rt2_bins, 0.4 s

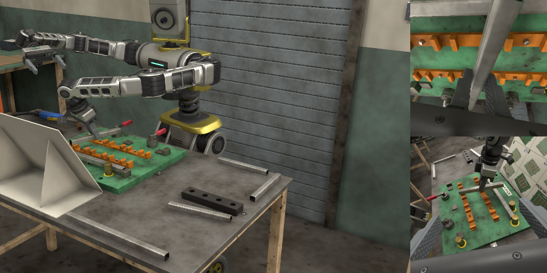R 437 -270 303, 2 91 -42, 100 -2 0, 110. L 440 21 107, -42 4 -91, -9 -100 0, 20. Base. Camera 1321 1393 726, -68 -63 -36, -69 73 2

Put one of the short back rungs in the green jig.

0 128 128 128 128 128 128 0 117 56 128 129 129 169 255 128 128 128
